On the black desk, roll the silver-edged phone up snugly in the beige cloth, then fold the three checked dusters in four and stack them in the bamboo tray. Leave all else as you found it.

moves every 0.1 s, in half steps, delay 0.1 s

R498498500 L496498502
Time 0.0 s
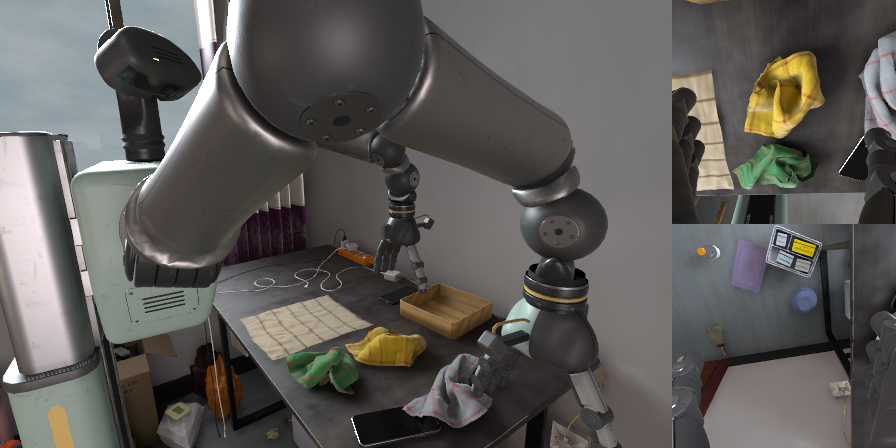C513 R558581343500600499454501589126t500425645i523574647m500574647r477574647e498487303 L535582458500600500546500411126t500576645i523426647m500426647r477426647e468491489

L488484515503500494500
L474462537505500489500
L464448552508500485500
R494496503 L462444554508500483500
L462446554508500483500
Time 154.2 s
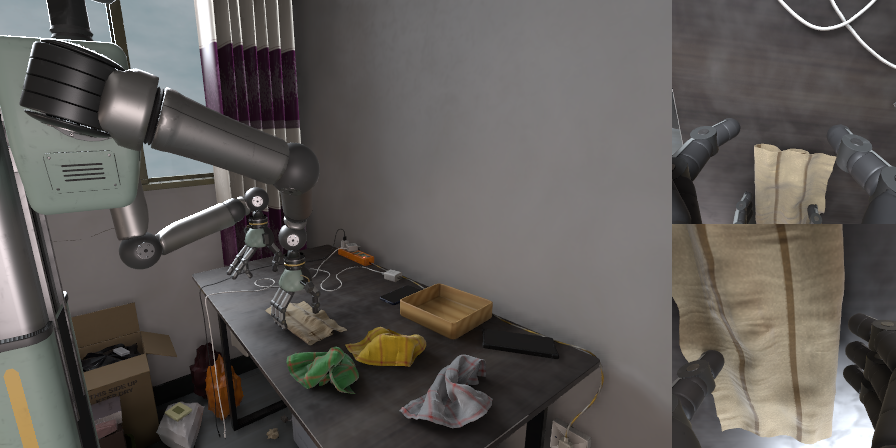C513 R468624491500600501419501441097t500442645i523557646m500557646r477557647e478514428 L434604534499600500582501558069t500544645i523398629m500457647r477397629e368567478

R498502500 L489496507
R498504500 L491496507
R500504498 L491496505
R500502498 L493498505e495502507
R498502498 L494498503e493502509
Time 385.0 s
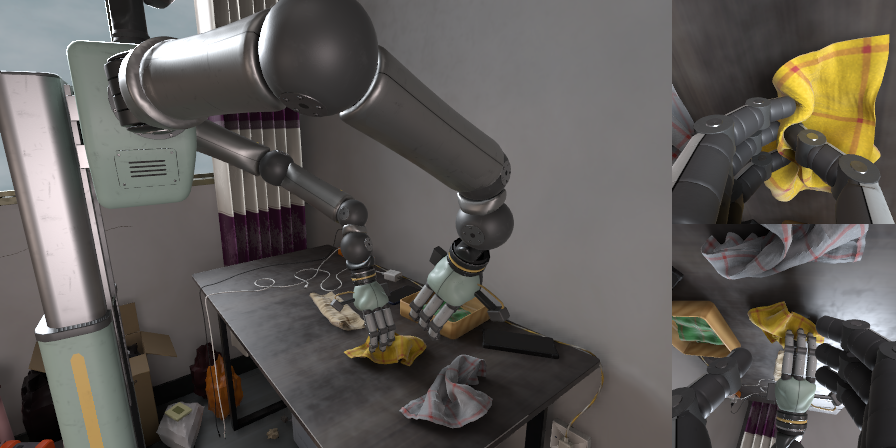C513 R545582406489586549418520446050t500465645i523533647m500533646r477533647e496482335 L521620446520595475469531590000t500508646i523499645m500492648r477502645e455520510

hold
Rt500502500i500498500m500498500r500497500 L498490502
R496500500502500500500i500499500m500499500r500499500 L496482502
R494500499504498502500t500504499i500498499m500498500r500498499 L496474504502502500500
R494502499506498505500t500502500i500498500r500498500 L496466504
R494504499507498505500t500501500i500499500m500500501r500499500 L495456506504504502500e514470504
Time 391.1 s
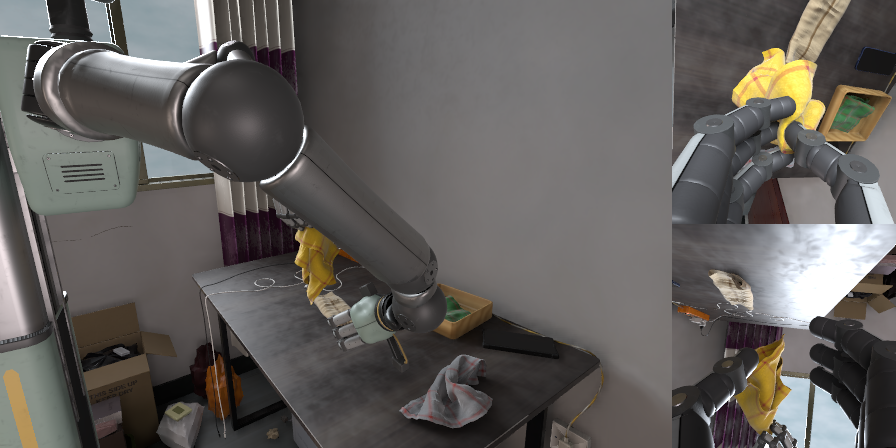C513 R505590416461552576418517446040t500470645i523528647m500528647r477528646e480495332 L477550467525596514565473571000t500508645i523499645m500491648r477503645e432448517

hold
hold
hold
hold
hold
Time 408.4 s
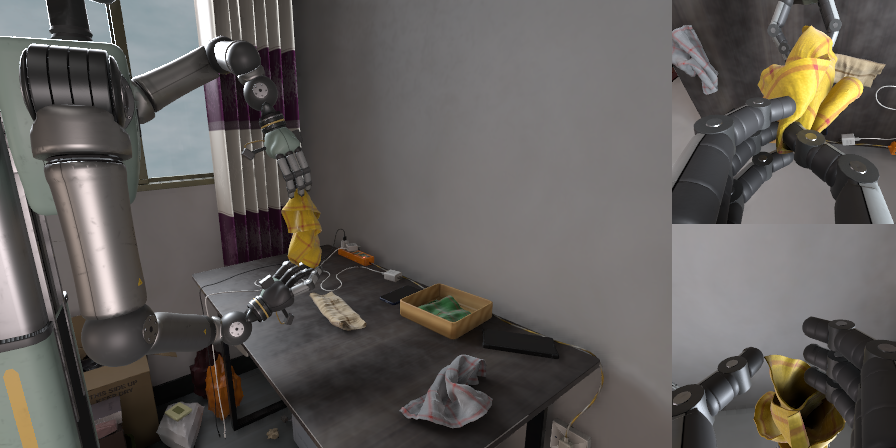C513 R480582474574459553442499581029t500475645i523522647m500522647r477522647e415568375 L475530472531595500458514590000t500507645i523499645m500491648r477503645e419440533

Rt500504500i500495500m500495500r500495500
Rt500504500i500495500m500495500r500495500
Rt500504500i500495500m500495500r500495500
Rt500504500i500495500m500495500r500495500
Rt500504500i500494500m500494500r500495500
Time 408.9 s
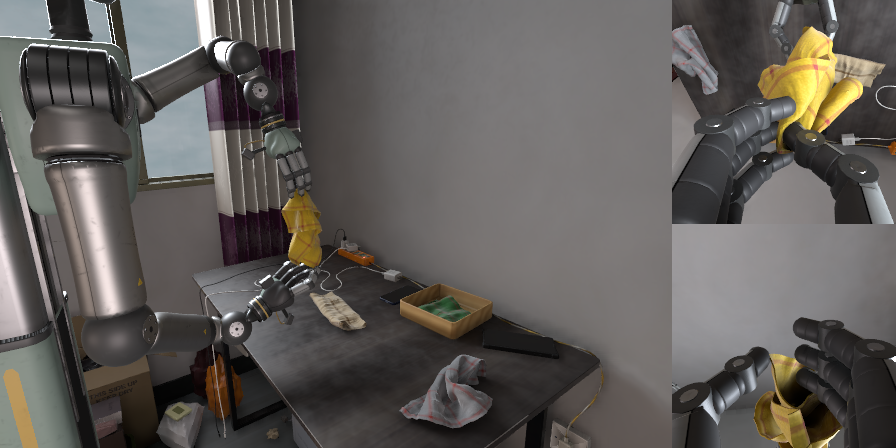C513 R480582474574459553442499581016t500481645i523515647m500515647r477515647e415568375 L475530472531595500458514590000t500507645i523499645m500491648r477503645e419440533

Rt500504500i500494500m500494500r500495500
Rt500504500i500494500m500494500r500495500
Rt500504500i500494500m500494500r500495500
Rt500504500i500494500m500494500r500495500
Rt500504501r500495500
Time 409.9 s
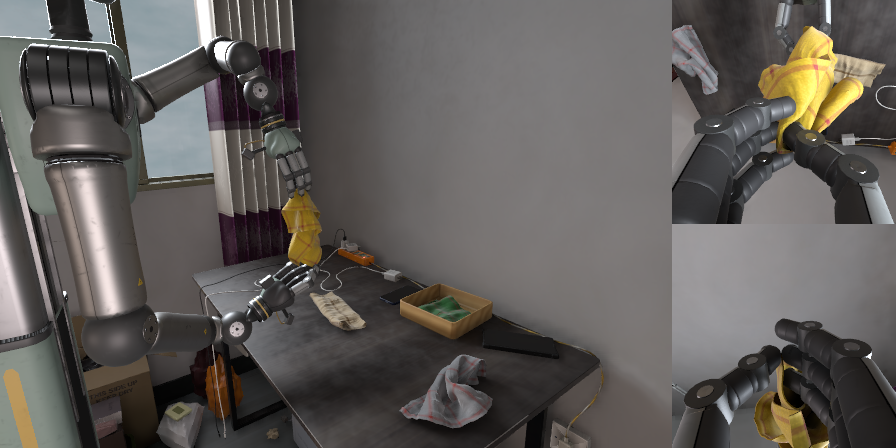C513 R481582474574459553442499581000t500490646i523501647m500506648r477501647e416568376 L475530472531595500458514590000t500507645i523499645m500491648r477503645e419440533

R498492500t500505498i500497499m500494498r500498499
R498492500t500509496i500496499m500491497r500496499
R498492500t500510495i500496498m500490496r500496498
R500492498
R501494494
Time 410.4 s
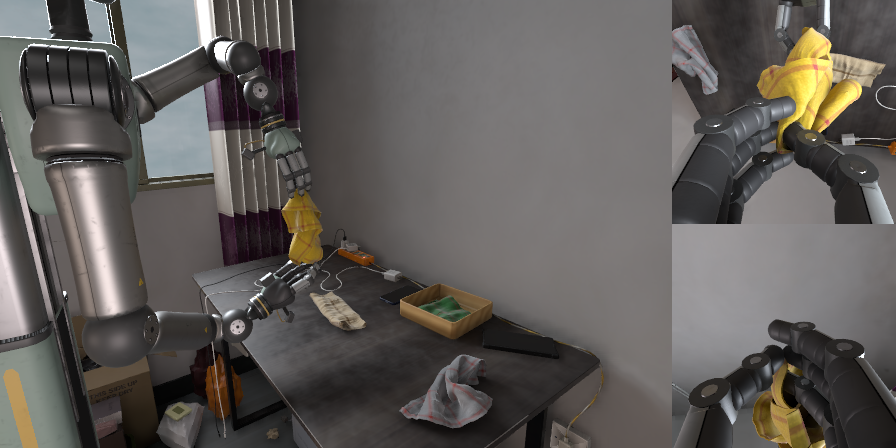C513 R481580474574459553442499581000t500492646i523497645m500506649r477497645e416568374 L475530472531595500458514590000t500507645i523499645m500491648r477503645e419440533

R501494492
R499494492
R499494494
R499494494
R501494494
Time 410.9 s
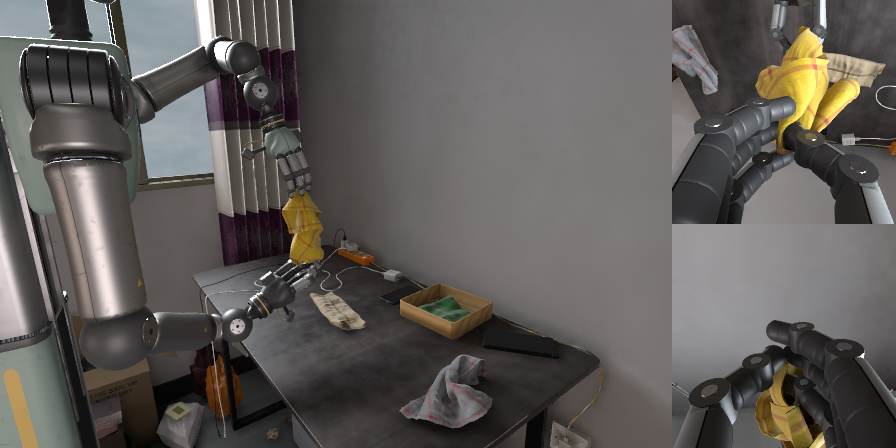C513 R481579472574459553442499581000t500492646i523497645m500507649r477497645e417568372 L475530472531595500458514590000t500507645i523499645m500491648r477503645e419440533

R503496494
R503498494
R503500494
R503500494
R501498494
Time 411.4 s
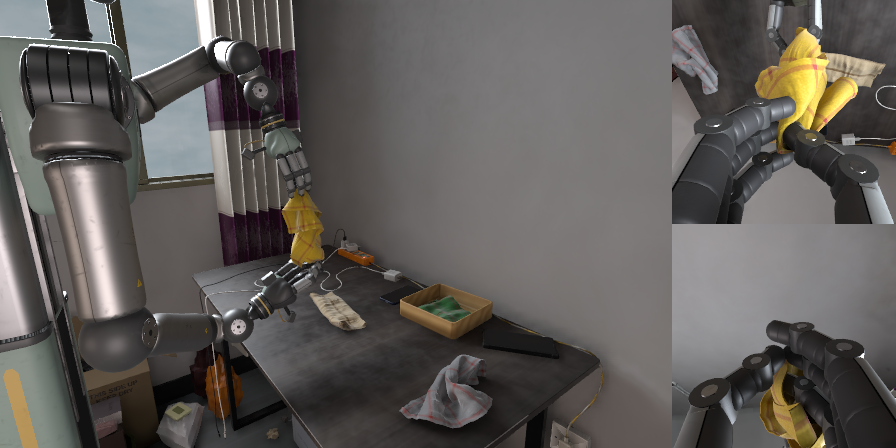C513 R483579471574459553442499581000t500492646i523497645m500507649r477497645e418567371 L475530472531595500458514590000t500507645i523499645m500491648r477503645e419440533

R501498494
R500498496
R500498498
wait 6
Rt500506497i500503501m500493497r500502501
Rt500496499i500513502m500503498r500513502
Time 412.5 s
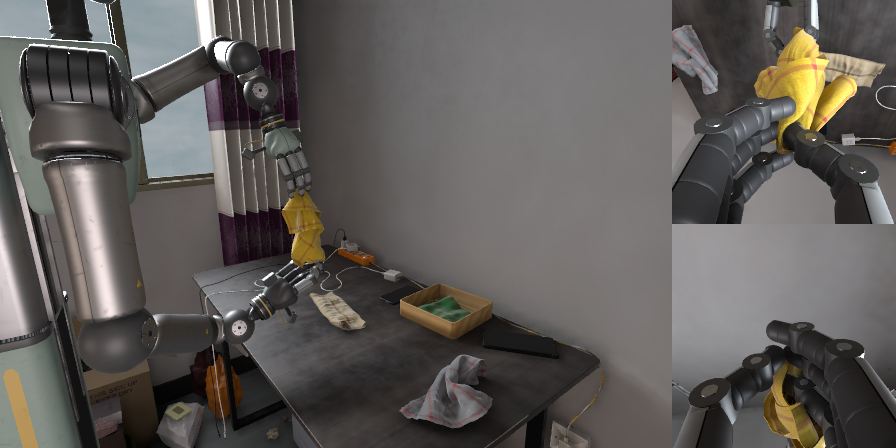C513 R483579470574459553442499581000t500492646i523497645m500507649r477497645e418567370 L475530472531595500458514590000t500507645i523499645m500491648r477503645e419440533

Rt500485499i500519501m500514498r500519501
Rt500481500i500521501m500514498r500522501
Rt500483500i500518500m500516499r500518500
Rt500490500i500513500r500513500
Rt500496500m500505500r500507500
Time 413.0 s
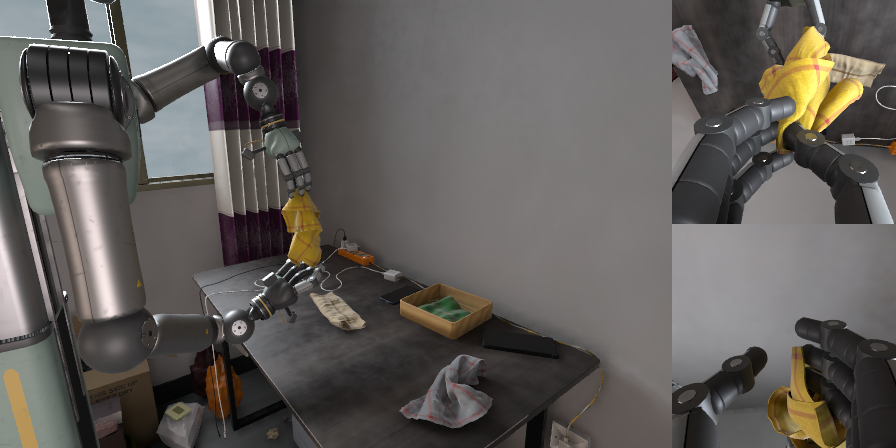C513 R483579470574459553442499581031t500475645i523521646m500523647r477522646e418567370 L475530472531595500458514590000t500507645i523499645m500491648r477503645e419440533

Rm500502500
hold
R498500500
R498502502
R496504504
R496506504
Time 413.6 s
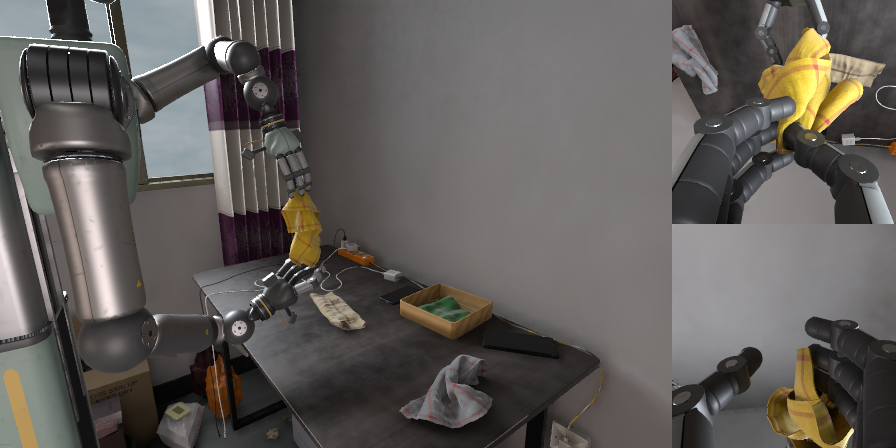C513 R483580470574459553442499581034t500473645i523525646m500525647r477525646e417567371 L475530472531595500458514590000t500507645i523499645m500491648r477503645e419440533

R496510504
R494514501
R492518499
R492522497
R489524491
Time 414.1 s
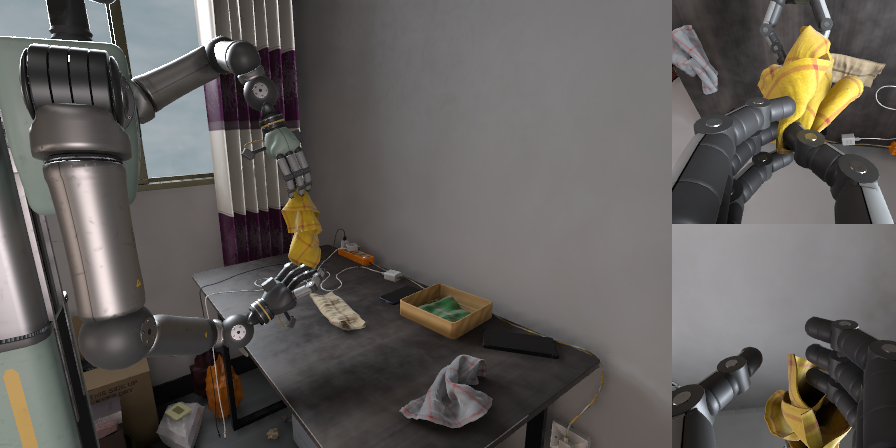C513 R482584471574459553442499581034t500473645i523525646m500525647r477525646e415568374 L475530472531595500458514590000t500507645i523499645m500491648r477503645e419440533

R486526484
R482526480
R486520482
R493508491
hold
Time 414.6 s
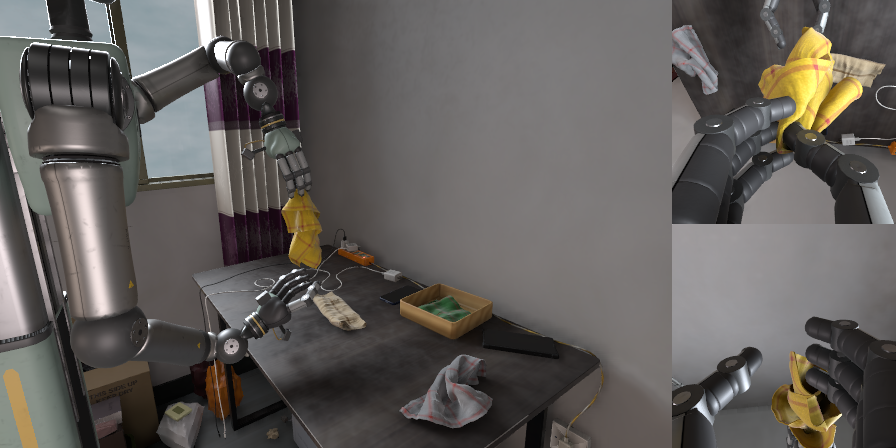C513 R479590467574459553442499581034t500473645i523525646m500525647r477525646e411568375 L475530472531595500458514590000t500507645i523499645m500491648r477503645e419440533

R498498500
hold
hold
hold
hold
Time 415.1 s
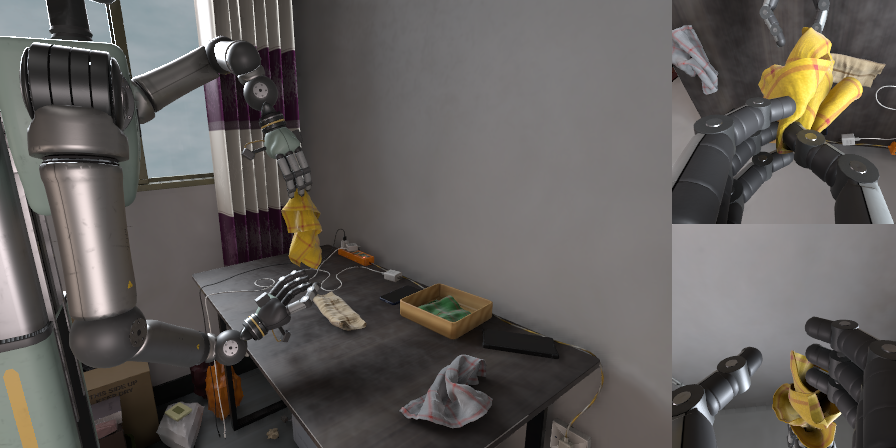C513 R479590467574459553442499581034t500473645i523525646m500525647r477525646e411568375 L475530472531595500458514590000t500507645i523499645m500491648r477503645e419440533

R497500494498496500500
R498500486498492500500 L498498500502504500500
R498500478498488502500 L498498498502506500500
R497498472496486504500 L498498498502508500500
R496500465493482505500 L498500498504510500500
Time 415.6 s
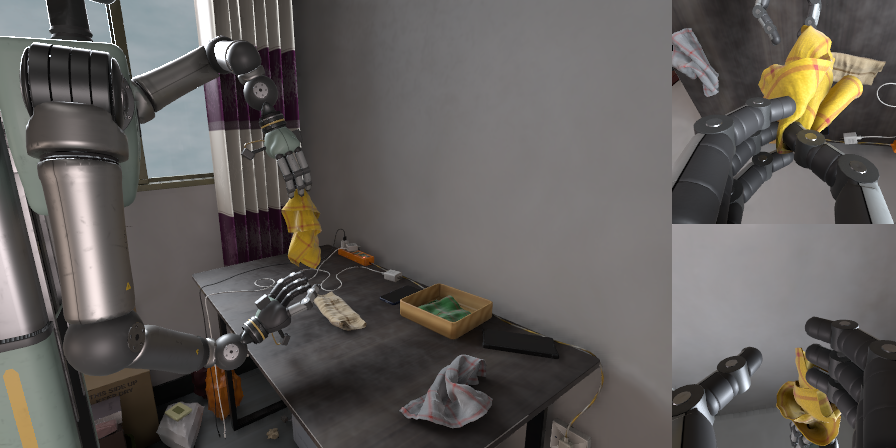C513 R478590463570462560435500576034t500473645i523525646m500525647r477525646e415566365 L475530472531595500461513591000t500507645i523499645m500491648r477503645e419440533

R496500461493476505500 L498500500504510500500
R499498460493474505500 L498500500504512502500
R503498460491472505500 L498500500506514503500
R506498464491472507500 L498500500506514501500
R512496467493472505500e559456442 L498500500506516501500
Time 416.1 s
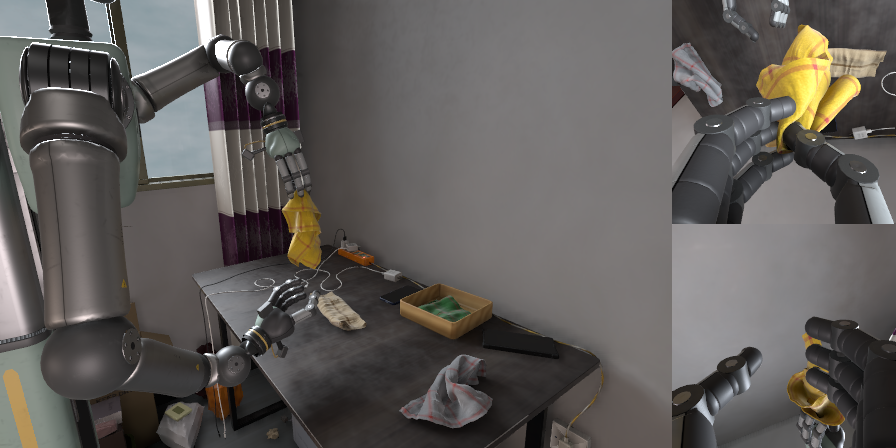C513 R479591452554472579418500557034t500473645i523525646m500525647r477525646e427557344 L475530472529596501474507596000t500507645i523499645m500491648r477503645e420440532

R516494470494472503500 L496500500506522501500
R519490474492472503500 L496502500508526501500
R523488478490472503500 L498504502510526501500
R527484479492470501500 L498506500510528503500e503492488
R530480481492470501500 L498508500510528503500
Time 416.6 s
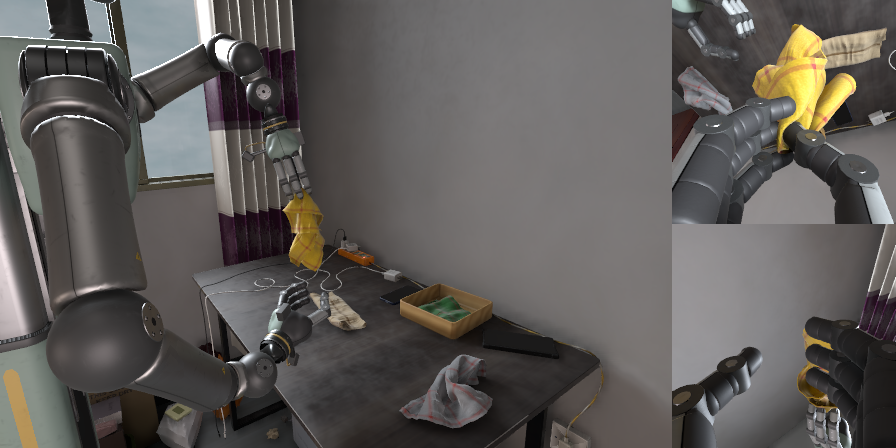C513 R484588446534479592406501535034t500473645i523525646m500525647r477525646e443544332 L475532471527596501496500600000t500507645i523499645m500491648r477503645e420439530

R530476483492472501500 L498508500510528501500
R530474485492472501500 L498508500510528501500
R527474489492470503500 L496508502510528501500
R525474491492472503500 L496508502510528501500
R525474493492472501500 L496510500510528503500
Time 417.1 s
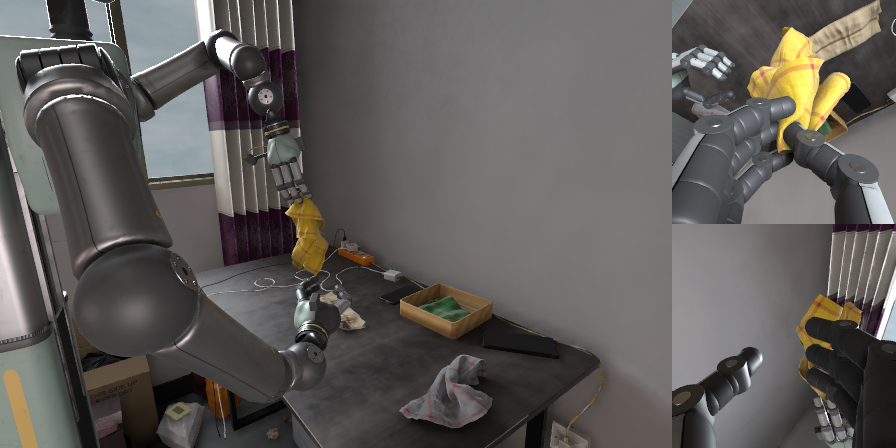C513 R492582442509487599400501509034t500473645i523525646m500525647r477525646e455531327 L476534471526596503522490597000t500507645i523499645m500491648r477503645e421438528

R523474497492474499500 L498508500510528503500
R518476498492476499500 L498508500510526501500
R516474498492476499500 L496510502510528501500
R516472498494476499500 L496510502510528501500e504496486
R516470500494476497500 L496508502510528503500e504494486
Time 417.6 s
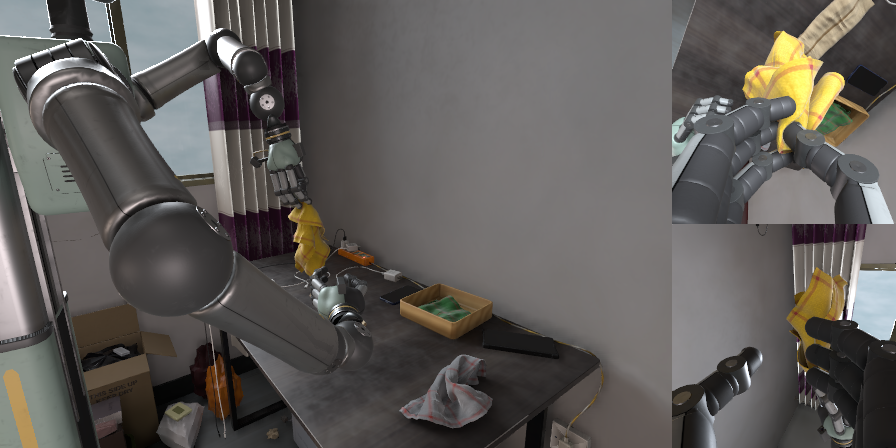C513 R498576441486493599401500486034t500473645i523525646m500525647r477525646e464523328 L476537471525597506547482586000t500507645i523499645m500491649r477503645e423437525

R516470500494478497500 L496508500510528503500e506496487
R514470502494478497500 L498508500508526501500
R512472503494480499500 L498508502508524501500
R509476505494482499500 L496508502508522501500
R506480505496486500500 L496506500506518501500
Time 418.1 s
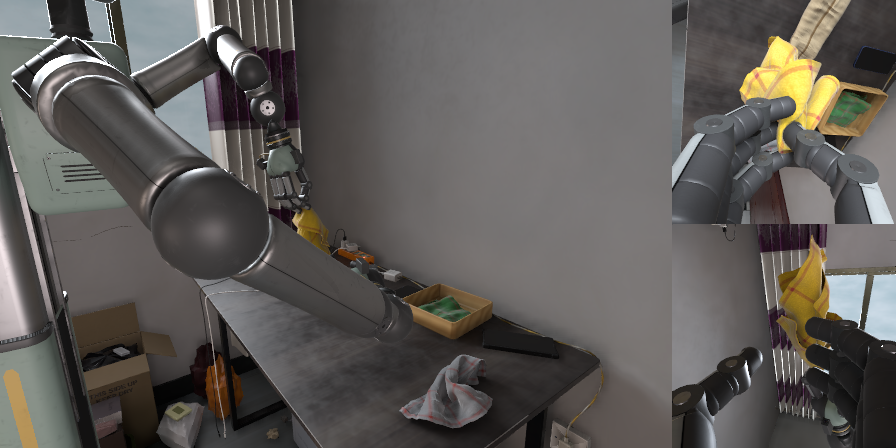C513 R502569441467499594406500467034t500473645i523525646m500525647r477525646e472516332 L476540471525597508567477571000t500507645i523499645m500491649r477503645e424437522

R504484502498490498500 L496504500504512500500
R500488502498492498500 L496502502502508500500
R500492502
hold
hold
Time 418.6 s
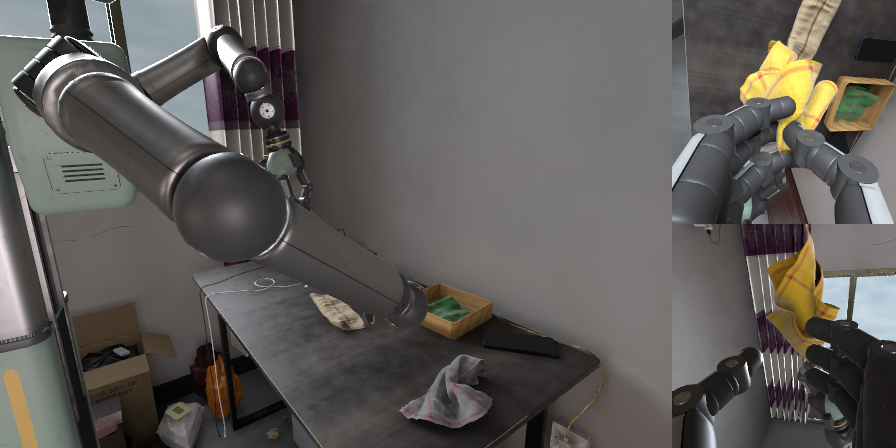C513 R503567441462500592408501462034t500473645i523525646m500525647r477525646e475514334 L476541471525597508572476566000t500507645i523499645m500491649r477503645e424437522

L498498500
hold
hold
hold
hold
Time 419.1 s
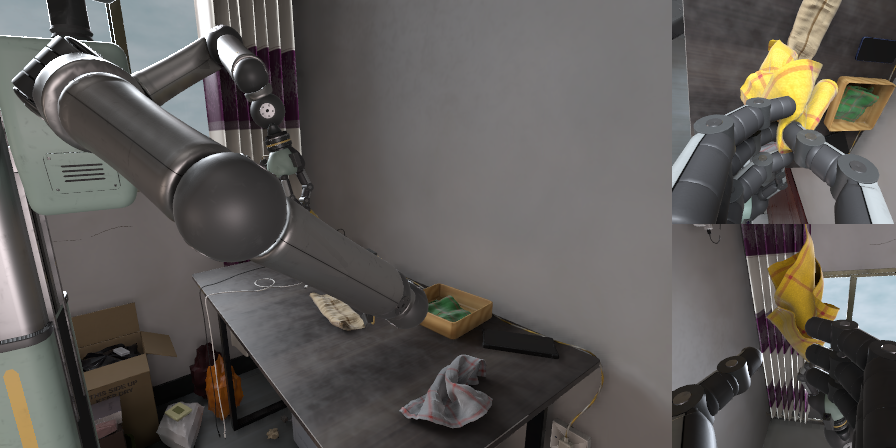C513 R503567441462500592408501462034t500473645i523525646m500525647r477525646e475514334 L476541471525597508572476566000t500507645i523499645m500491649r477503645e424437521

hold
hold
hold
hold
hold
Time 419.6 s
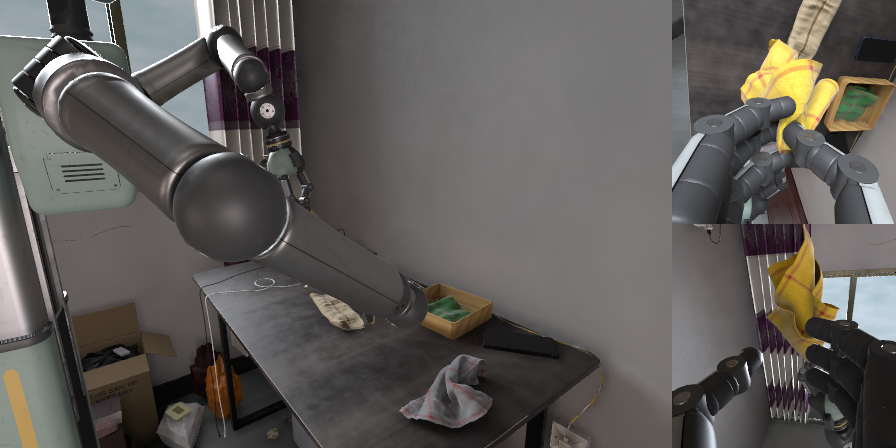C513 R503567441462500592408501462034t500473645i523525646m500525647r477525646e475514334 L476541471525597508572476566000t500507645i523499645m500491649r477503645e424437521

hold
hold
hold
hold
hold
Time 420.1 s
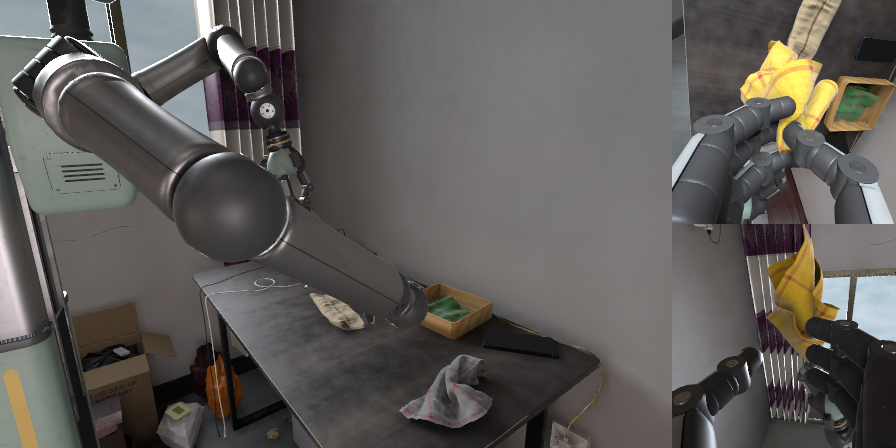C513 R503567441462500592408501462034t500473645i523525646m500525647r477525646e475514334 L476541471525597508571476566000t500507645i523499645m500491649r477503645e424437521

hold
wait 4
R494502501502500500500t500502500i500498500m500498500r500498500 L496496502
R490508501504500502500t500504499i500499500r500499500 L496492502
R486514502506498503500t500502500m500499500 L496488500
R484518502509498505500t500502499m500499500 L496484500
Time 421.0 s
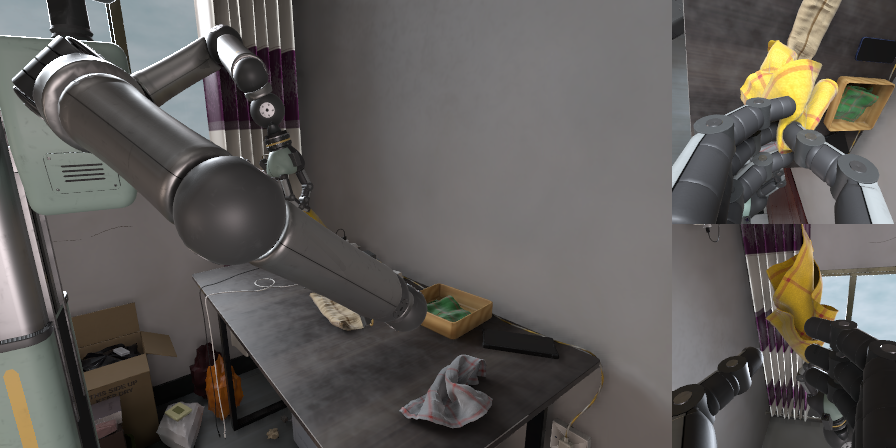C513 R502568441462498592408500462031t500475645i523524646m500524647r477524646e474516335 L476540471525597508571476566000t500507645i523499645m500491649r477503645e424436522

R480524502511498505500t500499500i500499500r500499500 L498482502
R476530501513498506500t500499500 L498480502
R473534505515498508500 L498476502
R471538505517498508500 L496472502
R472536503517498506500 L496474502
